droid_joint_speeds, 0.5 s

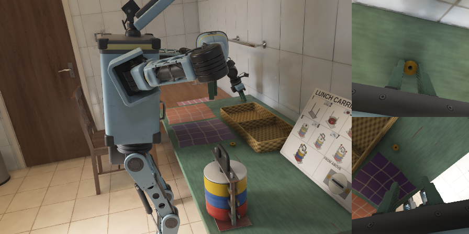R joints 114 56 -93 134 105 -92 -72, 297 -217 1125, -1 -1 -100, -50 -86 1, 45. L joints 88 27 -113 41 99 -45 15, 663 351 880, 36 1 -93, -1 -100 -1, 25. Torso joints 518. Base. Camera -19 -1318 1482, 12 92 -36, 98 -17 -11

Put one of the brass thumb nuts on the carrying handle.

[-0.26, -0.05, -0.17, -0.10, -0.36, 0.17, -0.06, 0.59, 0.25, 0.16, -0.13, 0.36, -0.03, -0.06, 0.19, 0.99, 0.001, 0.000, 0.000, 0.000]
